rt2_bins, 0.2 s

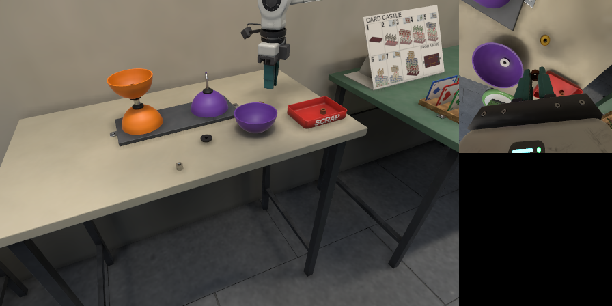R 711 -50 112, 0 1 -100, 64 -77 -1, 17. Base. Camera 20 346 461, 74 -27 -61, -38 -93 -5

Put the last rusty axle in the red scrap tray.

0 109 100 115 128 128 128 255 128 128 128
